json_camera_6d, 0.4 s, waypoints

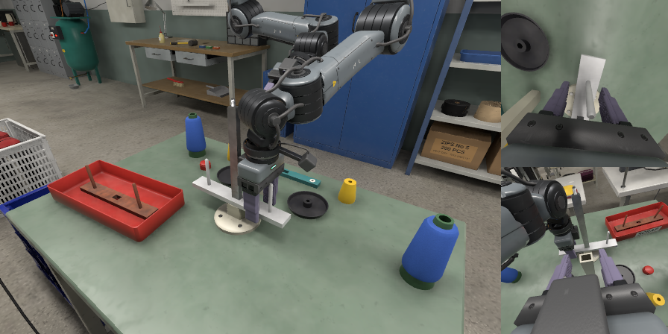R 50 -132 606, -49 81 -32, -82 -30 49, 54. L 23 84 566, 1 85 52, -58 43 -69, 57. Base. Camera 1171, -1 -85 -52
{"right": {"position": [0.050, -0.132, 0.606], "rotation": [-0.302, -0.503, -0.810, -0.817, -0.301, 0.492], "gripper": 0.054}, "left": {"position": [0.023, 0.084, 0.566], "rotation": [0.814, 0.297, -0.499, -0.580, 0.430, -0.692], "gripper": 0.057}, "base": [0.000, 0.000, 0.000]}

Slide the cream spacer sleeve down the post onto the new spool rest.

{"right": {"position": [0.045, -0.053, 0.647], "rotation": [-0.302, -0.503, -0.810, -0.818, -0.300, 0.491], "gripper": 0.054}, "left": {"position": [0.023, 0.084, 0.566], "rotation": [0.815, 0.297, -0.498, -0.580, 0.430, -0.692], "gripper": 0.057}, "base": [0.000, 0.000, 0.000]}
